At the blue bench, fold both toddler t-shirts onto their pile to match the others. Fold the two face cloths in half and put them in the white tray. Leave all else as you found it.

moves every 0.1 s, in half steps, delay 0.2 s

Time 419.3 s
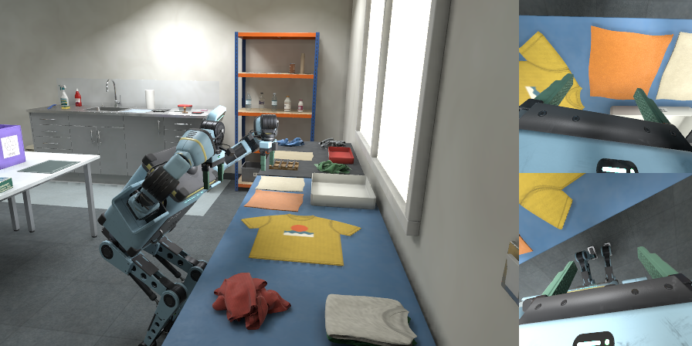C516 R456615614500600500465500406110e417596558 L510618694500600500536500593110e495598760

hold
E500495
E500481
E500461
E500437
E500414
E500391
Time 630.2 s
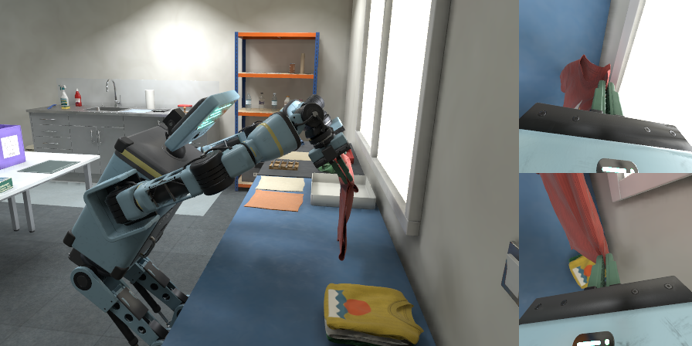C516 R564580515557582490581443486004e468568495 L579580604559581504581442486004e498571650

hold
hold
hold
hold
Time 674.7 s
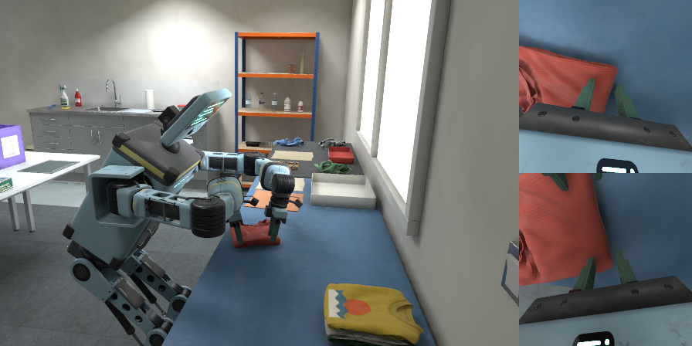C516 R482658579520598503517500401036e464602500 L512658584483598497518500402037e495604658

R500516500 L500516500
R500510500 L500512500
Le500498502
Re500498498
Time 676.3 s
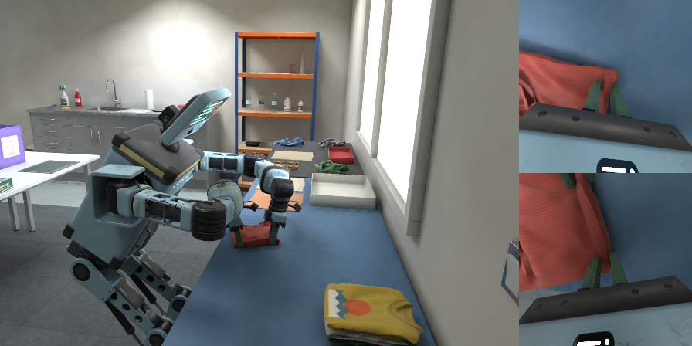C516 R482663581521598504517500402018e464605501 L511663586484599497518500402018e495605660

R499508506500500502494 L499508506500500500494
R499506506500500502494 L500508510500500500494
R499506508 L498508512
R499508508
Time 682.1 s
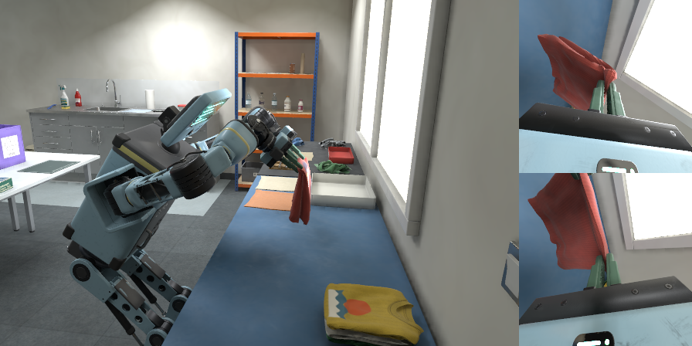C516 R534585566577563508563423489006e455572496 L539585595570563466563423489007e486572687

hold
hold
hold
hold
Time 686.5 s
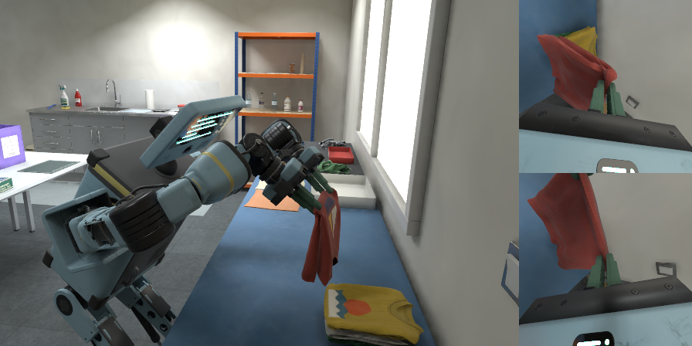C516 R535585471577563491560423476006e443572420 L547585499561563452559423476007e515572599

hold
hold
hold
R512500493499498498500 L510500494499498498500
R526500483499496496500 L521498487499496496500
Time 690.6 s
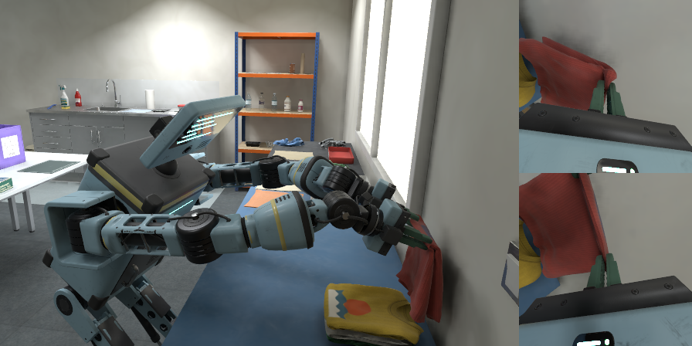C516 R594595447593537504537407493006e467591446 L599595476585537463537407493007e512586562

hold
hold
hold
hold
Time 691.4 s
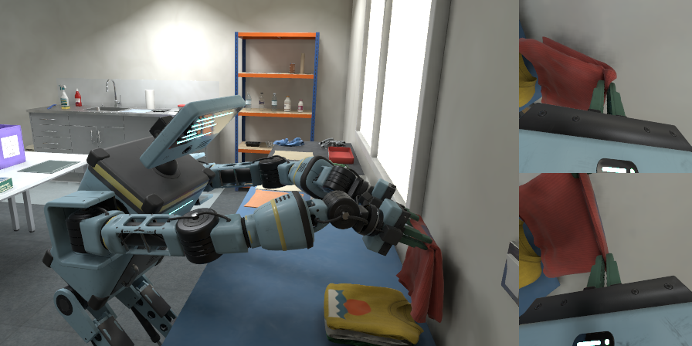C516 R594595447593537504537407493006e467591446 L599595476585537463537407493007e512586562

R498524501501500502500 L498522505501500502500
R494536502 L494534507e509508518
R489540504501500502500 L490540506501500504500e508506520
R484540504500500504500e487510468 L488542507
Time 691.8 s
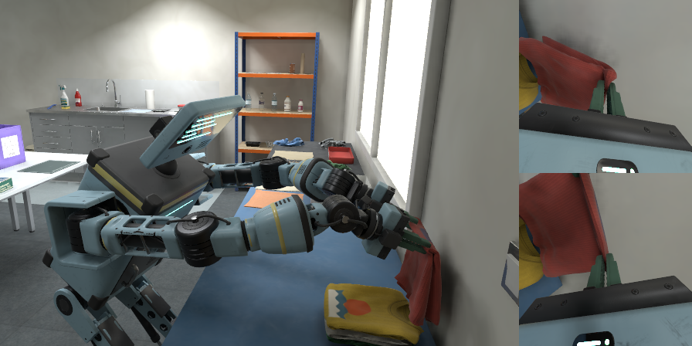C516 R593598447593538504538408493006e467592445 L599598477585537463538408493007e513587563

R482536503500500504500 L483538507500498504500
R477532503502502506500 L479534506500498506500
R473534502501502508500 L474530506500500506500
R467528504500500506500 L468526506501500508500
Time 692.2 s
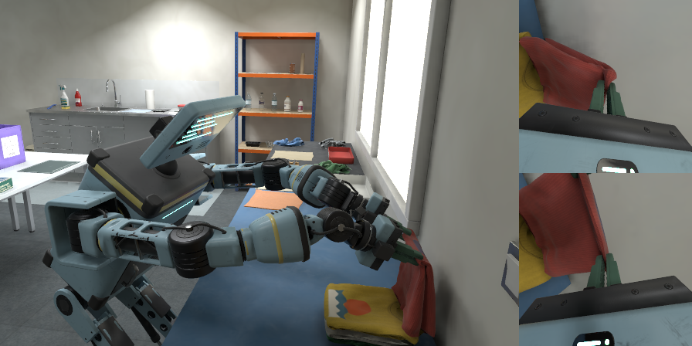C516 R590606449592540504540409493006e464595438 L595607478584540463540409493007e515589567

R462526507501500508500 L462526508501500508500
R459526505501500508500 L460526507503500507500
R461526505501500508500 L462526508503500507500
R463528504501500508500 L464526508501500508500
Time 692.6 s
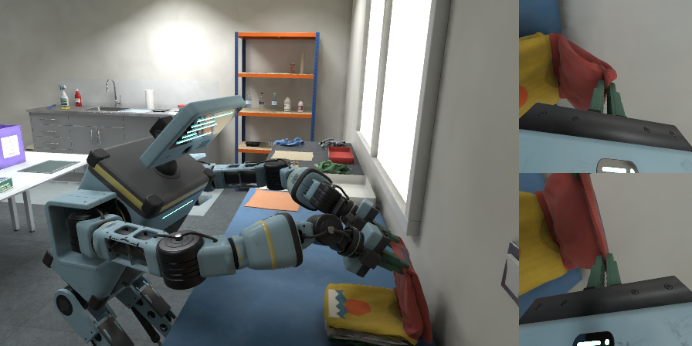C516 R583612450589545504545411492006e459597430 L588613479581545463545411492007e516591571

R465530505501500508500 L466528507500500506500
R465532505501500508500 L468530506500500506500
R465530505503500507500 L468532506501500508500
R467530504503500507500e481502480 L468530506501498508500e502500510
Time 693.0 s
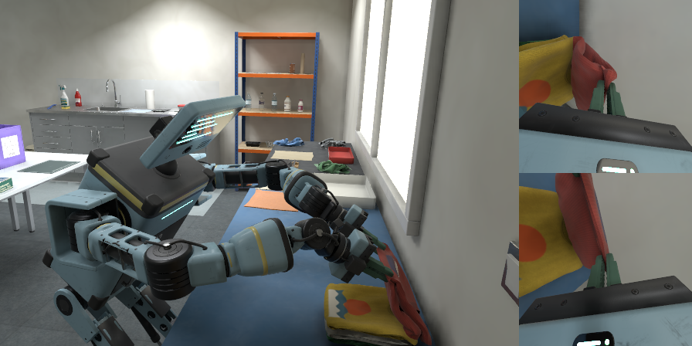C516 R575619451587550505550414491006e455599424 L580618481579549463549414491007e518592575

R467532504501500508500 L468530506503498507500
R467532504501502508500 L468530506503500507500
R465534505501502508500 L468534506501500508500
R468532506501500508500 L468532506501500508500
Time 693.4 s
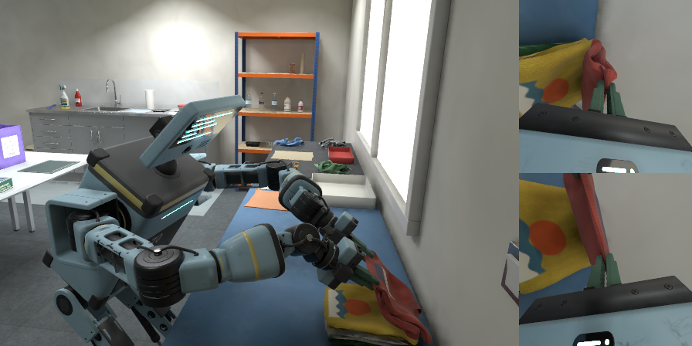C516 R568625453584554506554417490006e450600419 L573625482576554465554417490007e518593577

R467532504501500508500 L468530506501500508500
R467532504501500508500 L468530506501500508500
R465534505501500508490 L468532506503500507500
R465534505501500508500 L468530506503500507500
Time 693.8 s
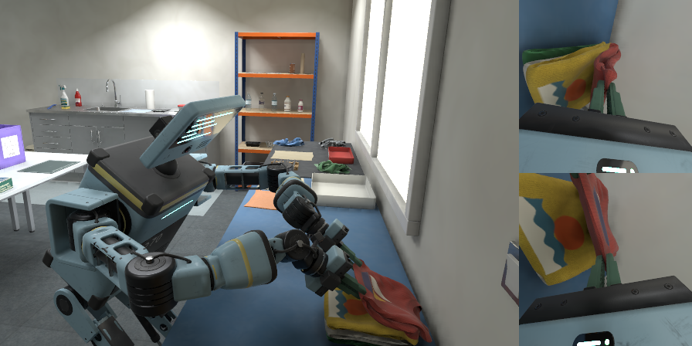C516 R561632454581558506559420489006e447603416 L566632483573559465559420489007e519596579

R465532505502500510500 L468528506501500508500
R465528505502500510500 L468528506501500508500
R466528507501500508500 L466528507501500508500e501502502
R464528506501500508500 L464526508503498507500
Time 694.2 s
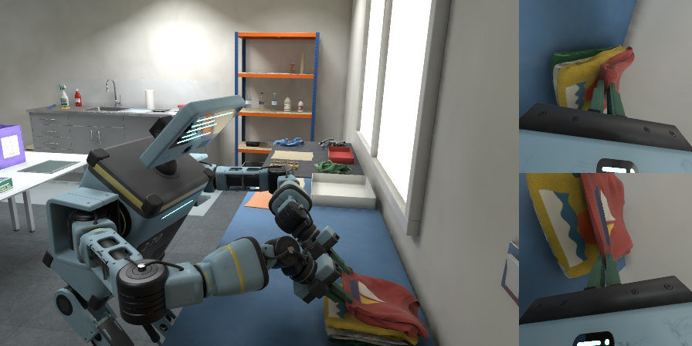C516 R554638455578563507563423488005e443605413 L560638485570563465563423488007e519598581

R464524506500500506500 L464522508502500506500
R470516505500500506500e487496490 L470518505500500506500
R480512504 L480510504
R490506502 L490504502
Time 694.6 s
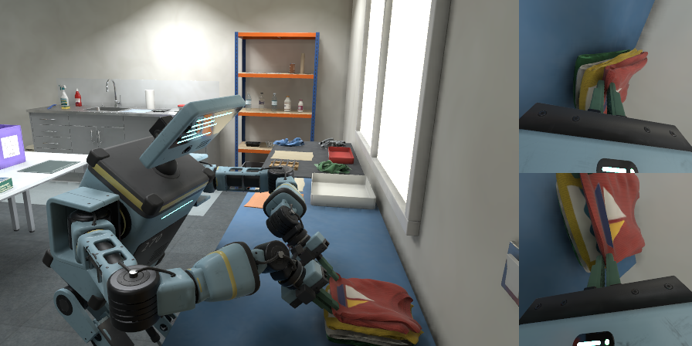C516 R546644456574567508567427487005e440607410 L551644486566567466567427487007e519600581

hold
hold
hold
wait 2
R492502501 L492502501
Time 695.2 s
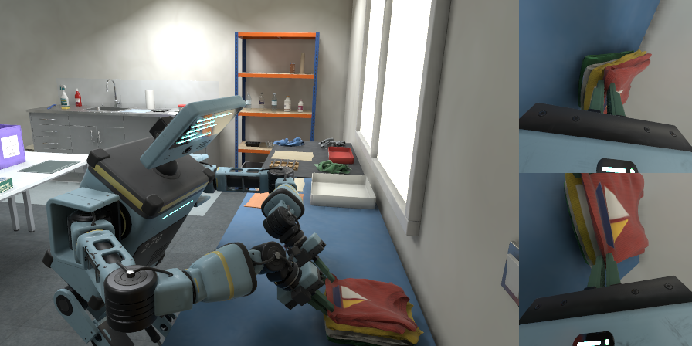C516 R544645457573568508568428487005e439606409 L549645486566568466568428488007e520600582

R486502501501500502514 L486504503501500502512
R487502501 L488504503
R492500501500500500518 L493500503500500500521
R494498502 L494498500
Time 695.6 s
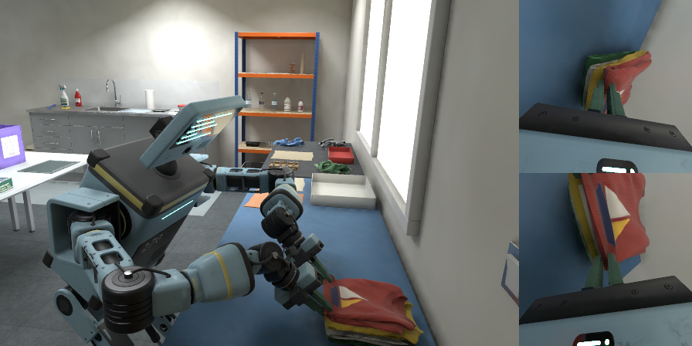C516 R542645457573568508568428487017e438606409 L547645487565568467568428487015e520601582

R493496503 L492496501
R483494505 L481494501
R470490505 L470490505
R456482509500500504500 L458482508501500504500
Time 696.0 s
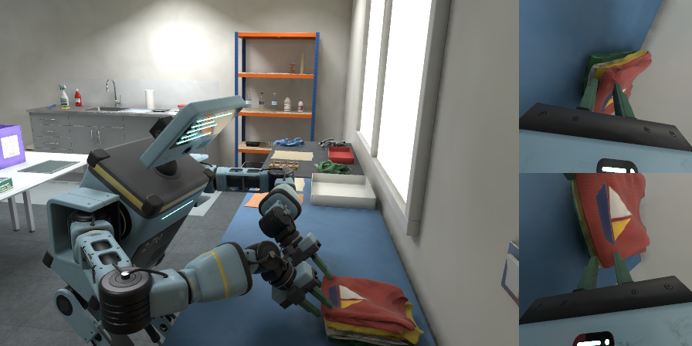C516 R540645457573568508568428487028e437606408 L545645487565568466568428487028e520601582

R448474510501500508507 L450474509501500508507e499474503
R446462504503502514500 L447460512503502512500e498466507
R446448500503502518509 L452448519505502517505
R445438492502506521500 L457440528508500520500
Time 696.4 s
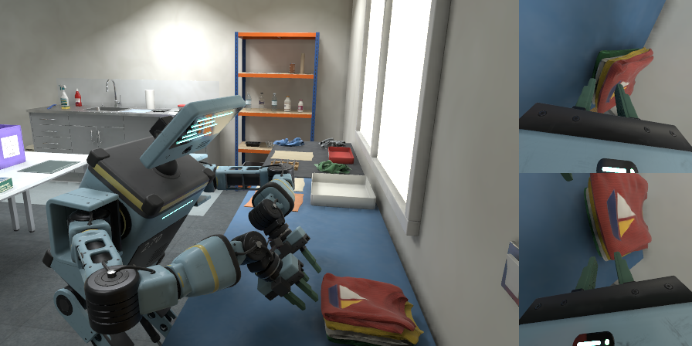C516 R531641459571570508570430487031e432604405 L537641489563570467570430487035e520597582

R447436485499508524505 L465436537511500522505
R450432483499510524500 L476432553511500522500
R453432484499512524500 L485434566513502521500
R455436484497514525500e499450509 L495438573514504520500
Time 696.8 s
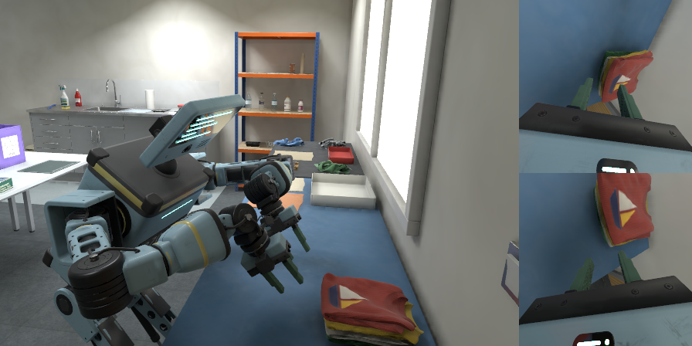C516 R520628457560580506579441483045e428595403 L528628495553580470579441483045e519590586

R459442484498514527500e503450512 L503442572514506520500e494470554
R466452485500514526500 L509452567515506522500
R472462490499512524500 L512462558514504520500
R484480493500508515500 L509482533509502512500
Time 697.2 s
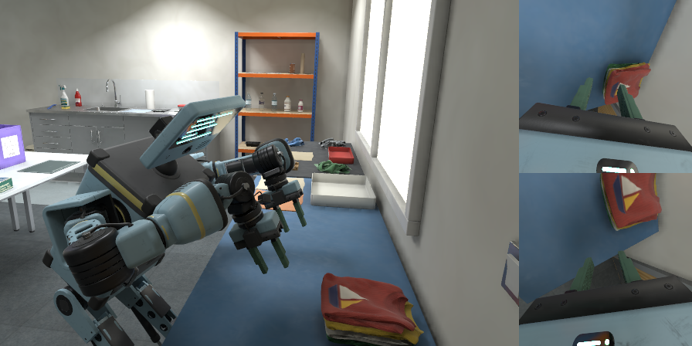C516 R509613452543590498587458475045e427585405 L526613512537590478587458474045e518583596

R495494498 L504494511
hold
R500500500
hold
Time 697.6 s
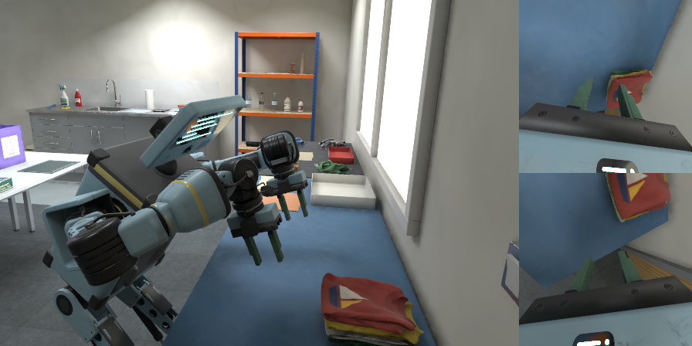C516 R506610451534594496589466470045e429581407 L528610518530594482589466471045e517581601

B498504502
B495509507
B491515512
B488521515
B485526518
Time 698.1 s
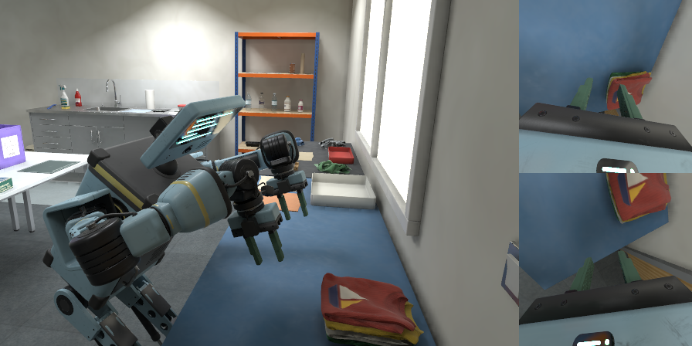C516 R506610454534594497590466471045e430581409 L528610520531594483590466471045e517581604

B483530522
B482533524
B481534524
B481533524
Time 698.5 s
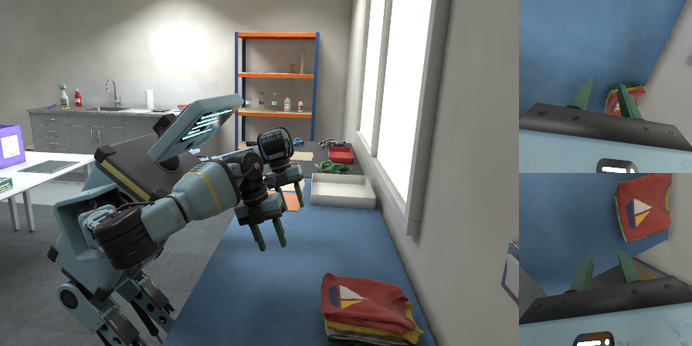C516 R509610473535594498591466476045e435581423 L527610541531594485591466477045e511581623

B481532524
B483530523
B485527520
B487523517
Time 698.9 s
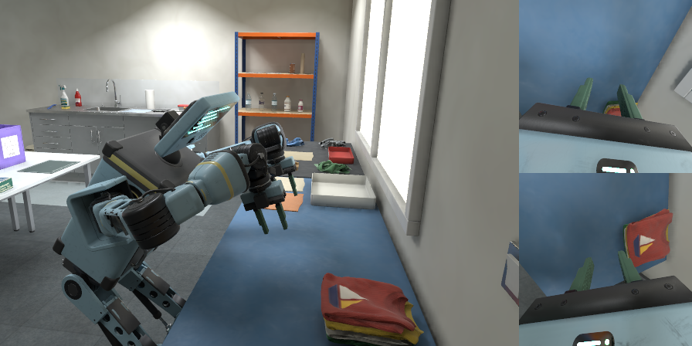C516 R511610496535594501592466482045e442581444 L524610564532594487592466483045e502581648

B490517513
B494511508
B497505503
B499502501
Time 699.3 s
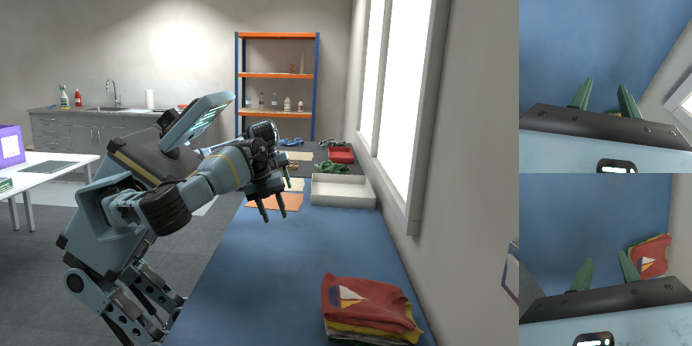C516 R512610516535594502593466488045e445581458 L521610585533594488593466488045e495581666

B500502500
B501505500
B501508500
B500511500
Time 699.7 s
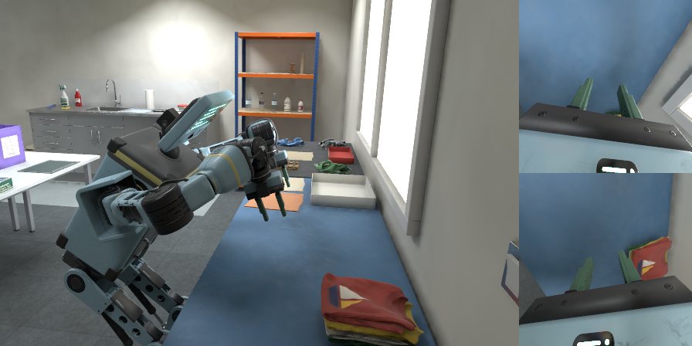C516 R512610519535594503593466489045e445581460 L520610588533594489593466489045e494581668

B500513500
B500515500
B500517500
B500519500
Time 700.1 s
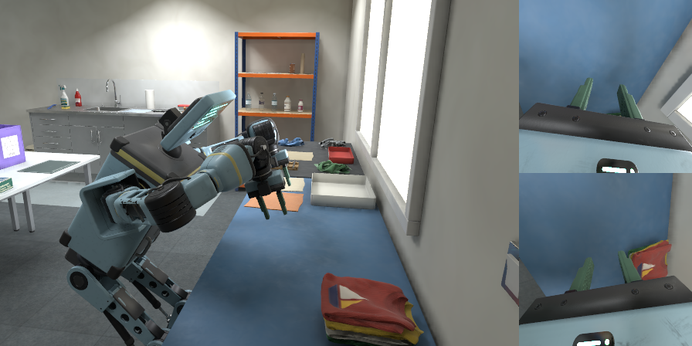C516 R513610522535594503593466489045e446581464 L521610592533594489593466489045e495581672

B500521500
B500522500
B501524500
B501526500
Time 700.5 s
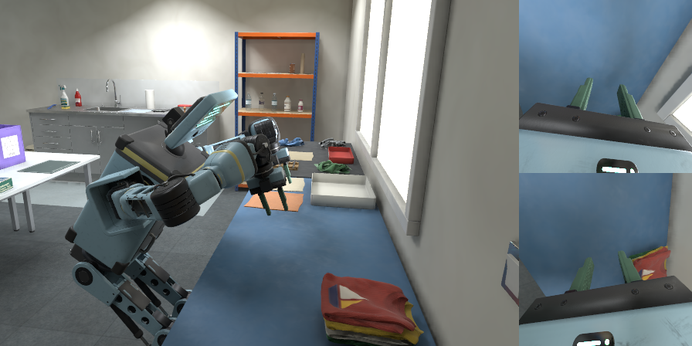C516 R515610531535594503593466489045e448581472 L523610601533594489593466489045e496581681

B500529500
B500530500
B501531499
B501533499
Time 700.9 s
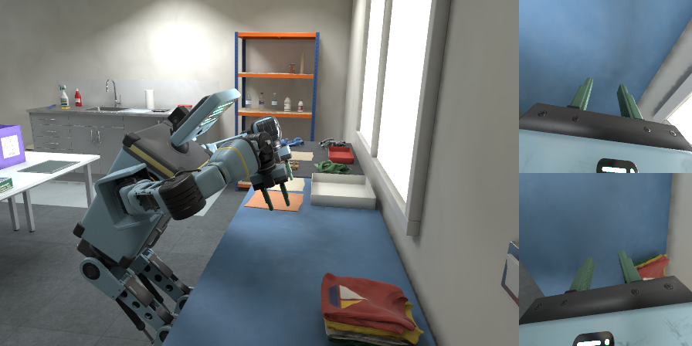C516 R517610543535594503593466489045e450581484 L525610612533594489593466489045e499581692

B501534500
B500535500
B500536500
B501537500
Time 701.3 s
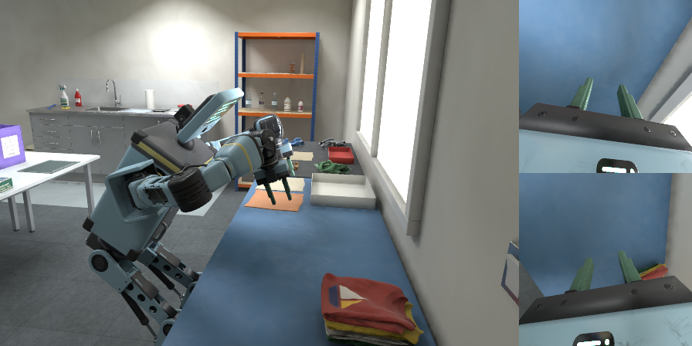C516 R520610557535594503593466489045e453581498 L528610626533594489593466489045e502581706

B501538500
B501539500
B500539500
B500539500
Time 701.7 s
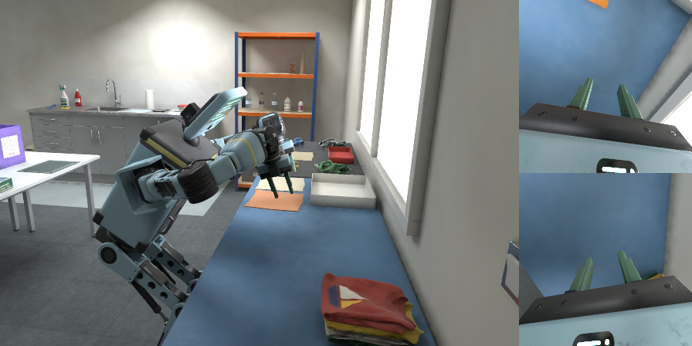C516 R523610573535594503593466489045e456581514 L531610642533594489593466489045e505581722

B501540499
B501540499
B501540500
B501539500
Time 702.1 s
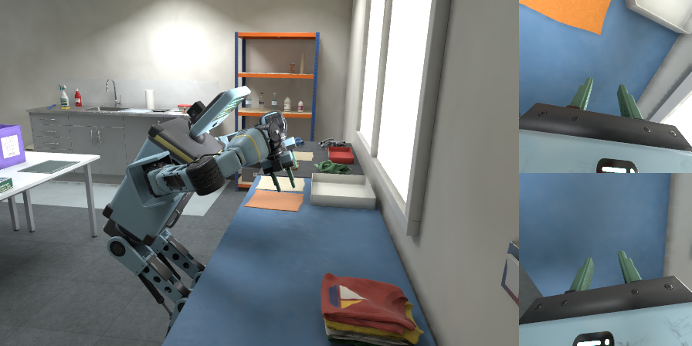C516 R525610588535594503593466489045e459581531 L534610657533594489593466489045e508581739

B500539500
B500538500
B501538500
B501537500
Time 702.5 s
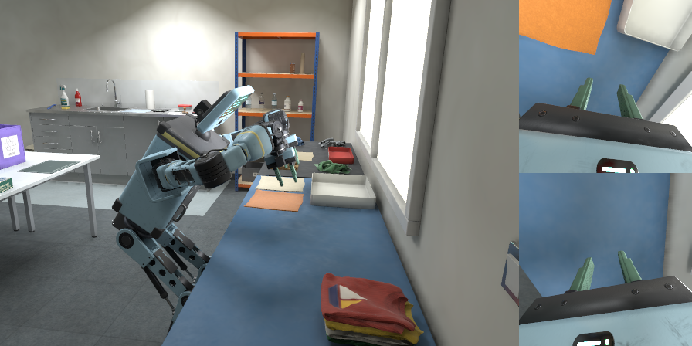C516 R530610607535594503593466488045e463581548 L538610677533594489593466489045e512581756

B501536500
B500535500
B500534499
B501533499
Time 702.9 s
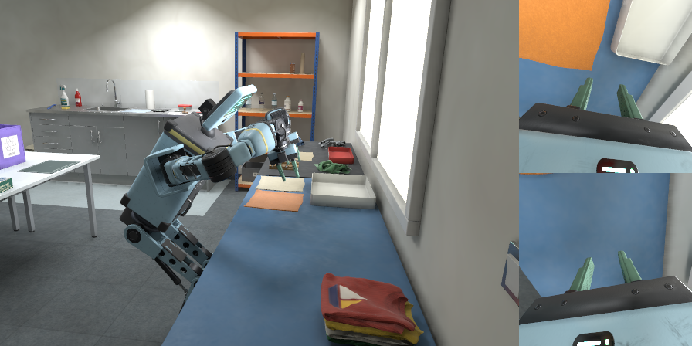C516 R533610623535594503593466488045e466581564 L541610693533594489593466489045e515581772

B501532500
B500530500
B500528500
B500526500
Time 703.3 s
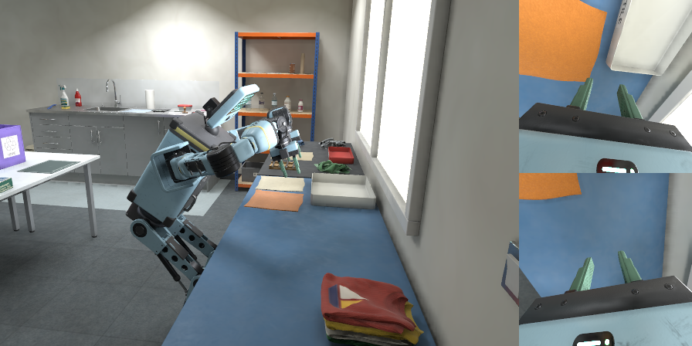C516 R536610637535594503593466488045e469581579 L544610707533594489593466489045e518581787

B501524500
B501523500
B500521500
B500519500
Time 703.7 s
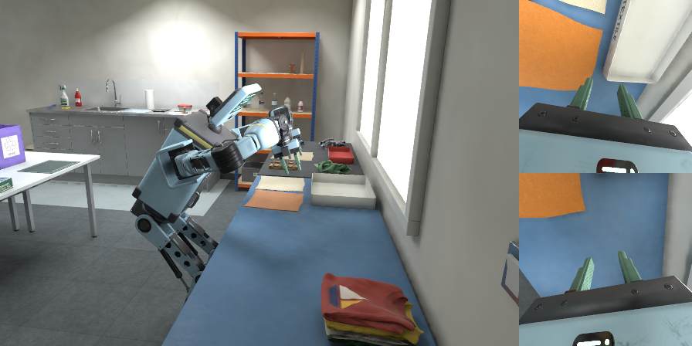C516 R538610649535594503593466488045e471581590 L546610719533594489593466489045e520581798

B500517500
B500514500
B500512500
B501510500
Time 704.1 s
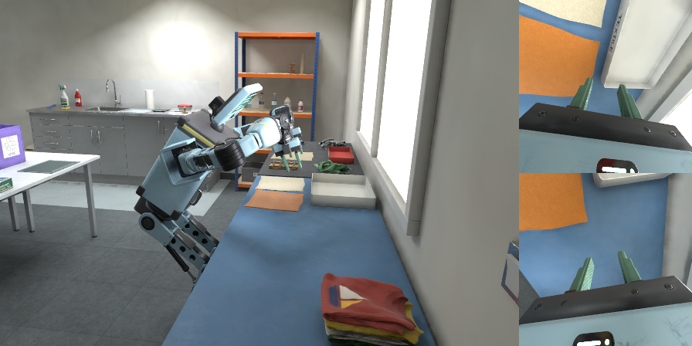C516 R539610657535594503593466488045e472581599 L548610726533594489593466489045e522581807

B501507500
B500505500
hold
hold
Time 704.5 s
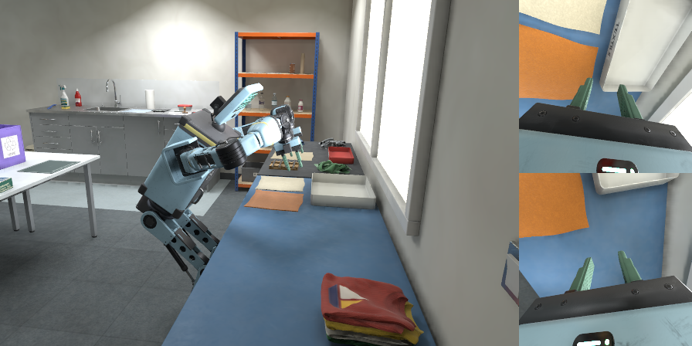C516 R541610662535594503593466488045e474581603 L549610731533594489593466489045e523581811

hold
hold
hold
hold
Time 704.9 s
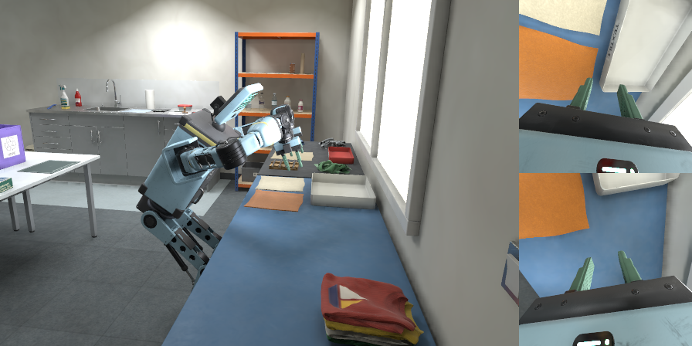C516 R540610662535594503593466488045e474581604 L549610732533594489593466489045e523581811

R488510510501502504500 L488510502501500504500
R473524519499502508500 L478522504503502508500
R463536529498504511500 L469536506506504509500
R458544534498506513500 L463546507506504513500
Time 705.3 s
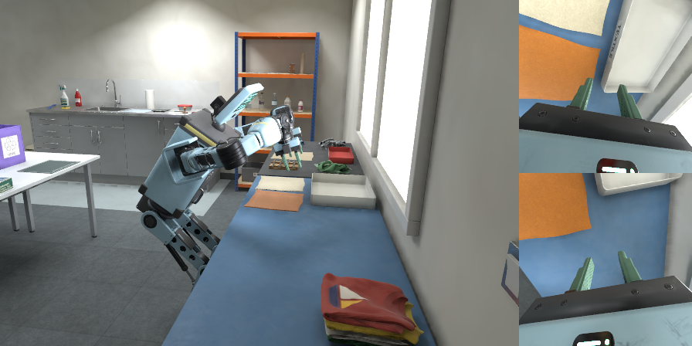C516 R539610663534594503594467488045e474581604 L548611732532594489594467489045e523581812

R456550535499504514500 L461552507507504515500
R459554532499504516500 L462552505505504513500
R463554531499506516500e516510511 L464554505505504513500
R465556529499506514500e517510513 L469554506507504515500
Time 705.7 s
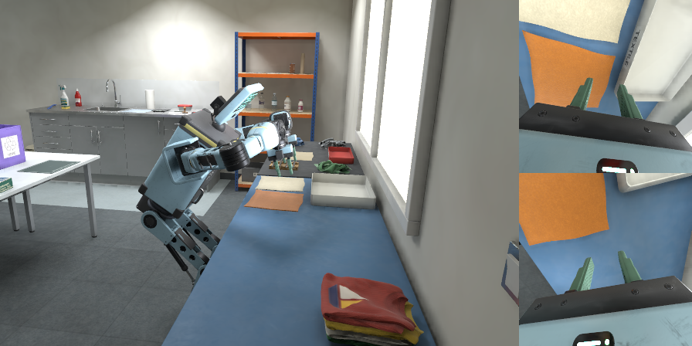C516 R529621671523597500596477485045e476583605 L539621734522597493596477484045e524585812

R468556526499506514500 L473558507507504515500
R474558523499504516500 L474560505506502513500e504524497
R477562520501502514500 L478560504504502511500e502526502
R481564518502502510500 L480562504502502512500e502534502
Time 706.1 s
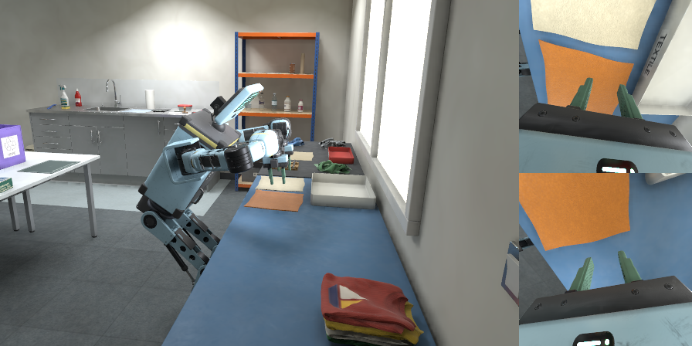C516 R522634677512599499597488481045e480586608 L532634735512599497597488480045e525592813

R483566517502500510500 L484566503502500512500e502538502
R486564515502500510500 L486566503502500510500e501532504
R492554510501500508500 L490554502501500506500e500528502
R495536507501500504500 L494536501501500504500
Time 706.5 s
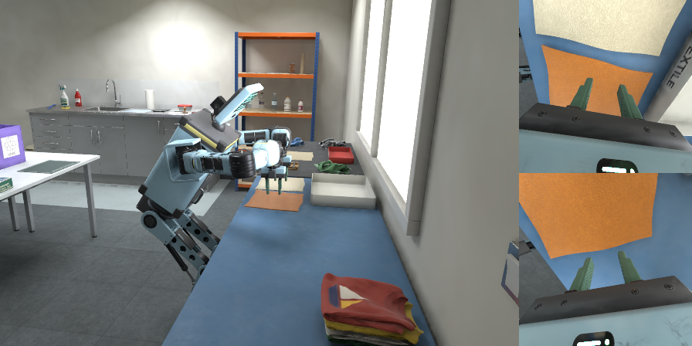C516 R517648681503600499598497480045e484592610 L528648736503600499598497480045e525599813

R496518503 L496518501
hold
R500500500
hold
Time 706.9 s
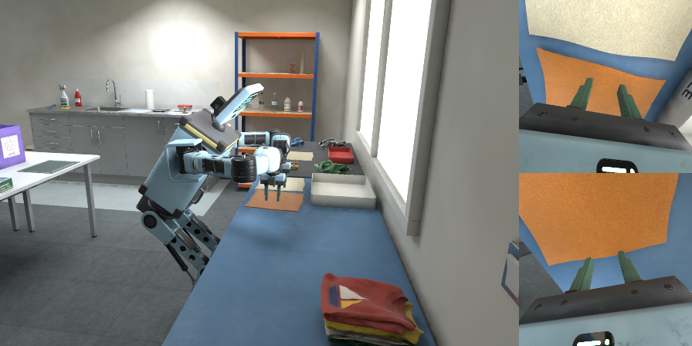C516 R516655682500600500598500480045e485597611 L527655736500600500598500479045e526603813

hold
R500506502 L502506500
R500512502 L502512500
R502518500 L500518502
R502522500 L500520502
R500524500 L500522500
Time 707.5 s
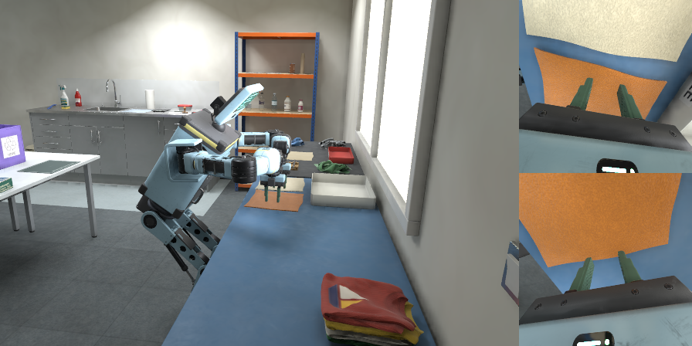C516 R516657682500600500598500480045e485598611 L527657736500600500598500479045e525604813

R500524500 L500524500
R500524502 L500524500
R500522502 L500522500
R500518500 L500518500
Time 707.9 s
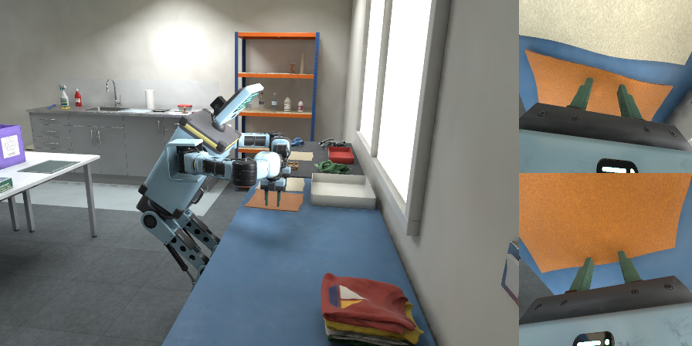C516 R517661682500600500598500480045e485601611 L527661736500600500598500479045e525607813

R500512500 L500512500
R500508500
hold
hold
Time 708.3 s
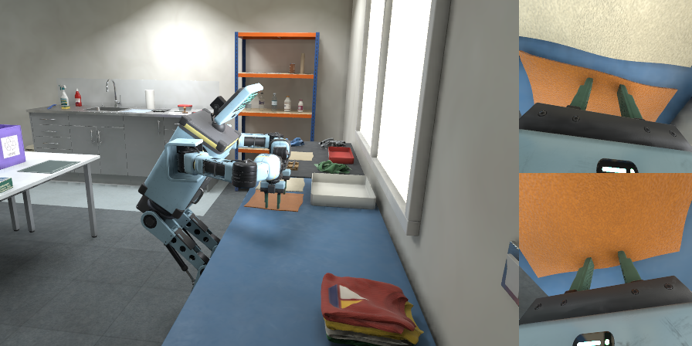C516 R517664683501600500598499480045e486603611 L527664736500600500598500479045e525609813

R500508500500500502494 L500508500500500500493
hold
hold
hold
R500508498500500500494 L502508500500500500495
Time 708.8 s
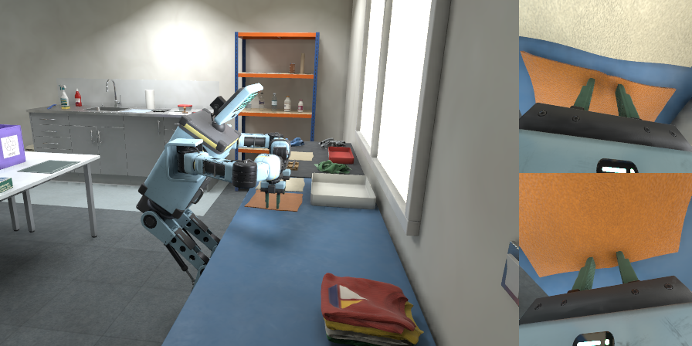C516 R517664683500600500598500480039e486603611 L527664736500600500598500479039e525609813

hold
hold
hold
R500508498500500500494 L502508502500500500493
hold
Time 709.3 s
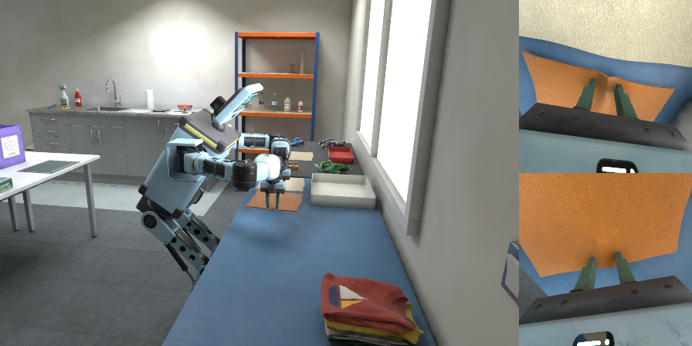C516 R517664683500600500598500480034e486603611 L527664736500600500598500479034e525609813

hold
hold
R500508498498500502493 L502508500500500500495
hold
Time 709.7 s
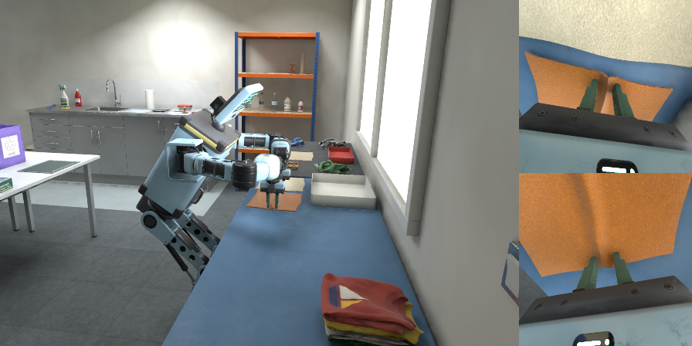C516 R517664683501600501598499480028e486603611 L527664736500600500598500479027e525609813

hold
R500508498500500500500
R500508500500500500495 L500508500502500500494
hold
L502508502
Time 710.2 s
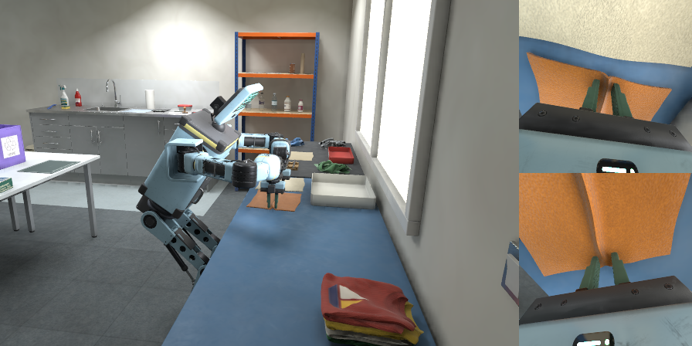C516 R516664683500600500598500480022e486603611 L527664736500600499598500479023e525609813

R500508498
R500508498500500500493 L502508502500500500494
hold
hold
